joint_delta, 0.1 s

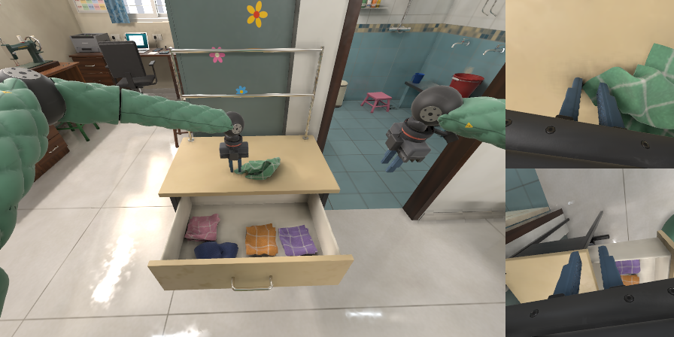R joints 95 77 -91 124 -96 84 -44, 645 -421 972, 20 1 -98, -98 -3 -20, 25. L joints 100 28 -116 94 97 -68 65, 815 71 813, 0 0 -100, 5 -100 0, 22. Torso joints 596. Base. Head 0 39. Camera 147 -3 1366, 77 0 -64, 0 -100 0

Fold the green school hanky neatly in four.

L498498500499499500501494 B500500500
